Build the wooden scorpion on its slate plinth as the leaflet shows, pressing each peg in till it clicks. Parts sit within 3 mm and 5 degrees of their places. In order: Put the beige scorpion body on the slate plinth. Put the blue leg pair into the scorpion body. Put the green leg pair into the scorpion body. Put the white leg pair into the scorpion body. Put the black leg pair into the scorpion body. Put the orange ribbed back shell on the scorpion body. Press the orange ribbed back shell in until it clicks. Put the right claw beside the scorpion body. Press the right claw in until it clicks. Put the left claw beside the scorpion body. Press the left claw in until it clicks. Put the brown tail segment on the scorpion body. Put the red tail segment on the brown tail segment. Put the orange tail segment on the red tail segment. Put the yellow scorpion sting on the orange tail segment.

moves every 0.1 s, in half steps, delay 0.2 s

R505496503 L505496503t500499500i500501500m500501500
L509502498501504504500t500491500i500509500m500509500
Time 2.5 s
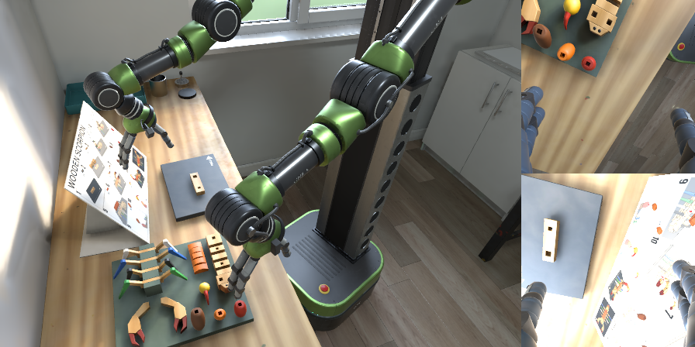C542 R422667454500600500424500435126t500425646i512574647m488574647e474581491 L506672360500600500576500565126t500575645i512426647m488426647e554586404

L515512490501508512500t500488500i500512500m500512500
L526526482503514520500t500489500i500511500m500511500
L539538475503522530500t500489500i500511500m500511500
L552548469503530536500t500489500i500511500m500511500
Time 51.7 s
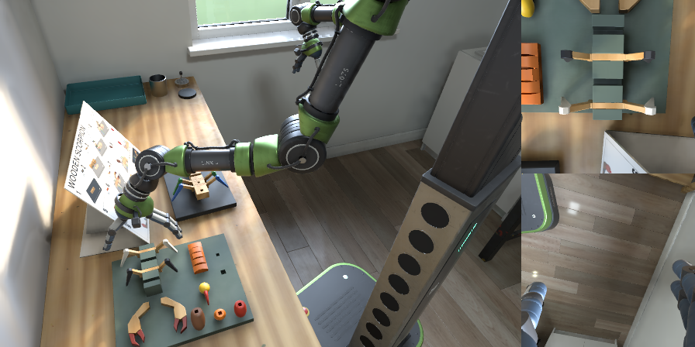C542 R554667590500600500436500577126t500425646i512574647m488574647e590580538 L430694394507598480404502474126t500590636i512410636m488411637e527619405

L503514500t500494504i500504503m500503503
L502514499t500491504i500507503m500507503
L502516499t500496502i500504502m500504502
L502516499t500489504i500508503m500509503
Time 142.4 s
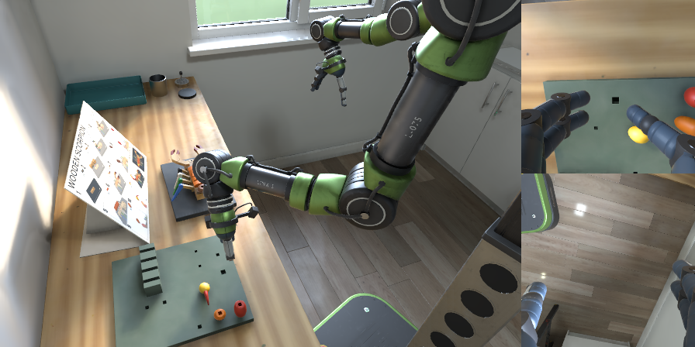C542 R570667551500600500436500577126t500425646i512574647m488574647e606580499 L487691387509599506517504402038t500528645i512473647m488473647e557621368

L526508393484584500500
L514516405488582504500
L510522419491578505500
L506530439494560505500
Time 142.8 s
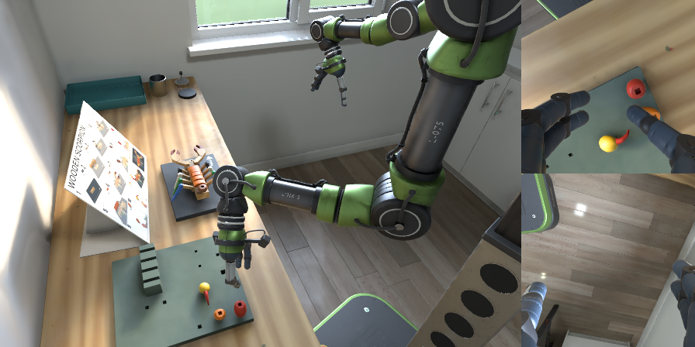C542 R570667551500600500436500577126t500425646i512574647m488574647e605580499 L494691369513599490473494404038t500528645i512473647m488473647e570622363

L503536462497540505500
L502530480
L501518492500510503500
hold
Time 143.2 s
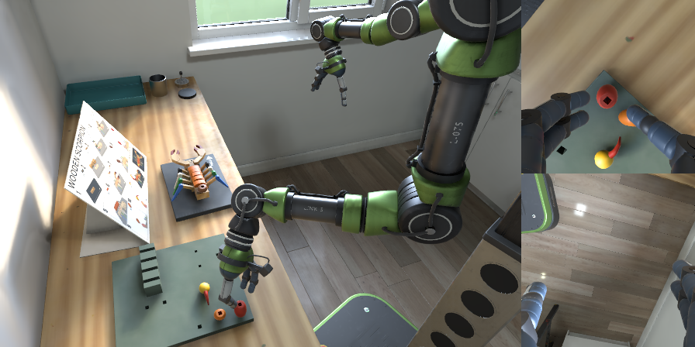C542 R570666551500600500436500577126t500425646i512574647m488574647e605580499 L494696359507598484445490417038t500528645i512473647m488473647e581620361

hold
hold
hold
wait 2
L500500500
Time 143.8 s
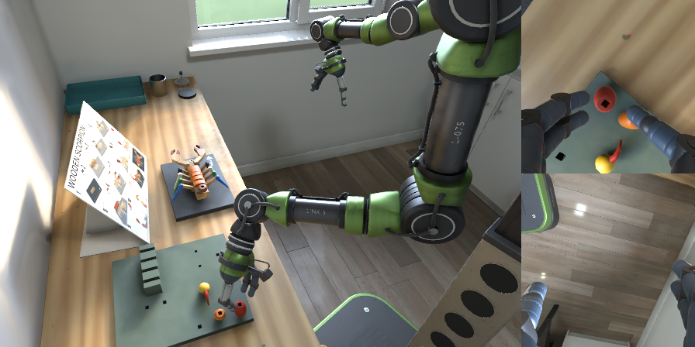C542 R570667551500600500436500577126t500425646i512574647m488574647e605580499 L494698358506598484442490419038t500528645i512473647m488473647e582620360

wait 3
L500514497
L499530496500498500500
L498538497
L499536498
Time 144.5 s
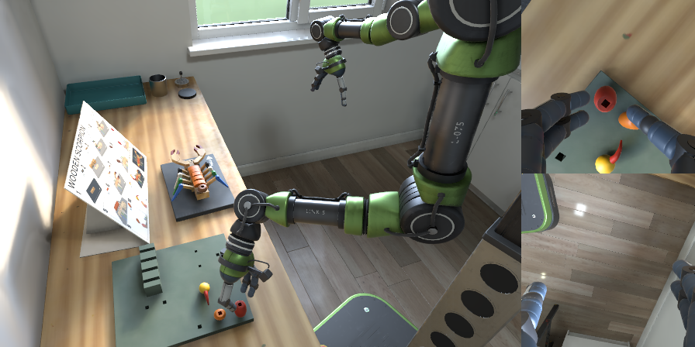C542 R570667551500600500436500577126t500425646i512574647m488574647e605580499 L494699358506598484442490419038t500528645i512473647m488473647e581620360

L500530500
L502524499501500502500
hold
hold
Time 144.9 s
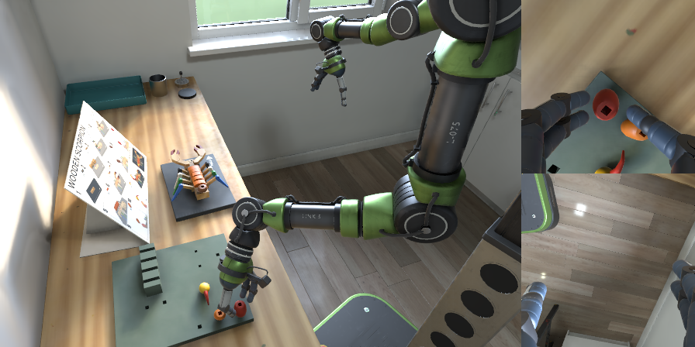C542 R570667551500600500436500577126t500425646i512574647m488574647e605580499 L494705358506598483443490418038t500528645i512473647m488473647e579621361

hold
hold
Lt500496500i500505500m500505500
hold
Lt500496500i500505500m500505500
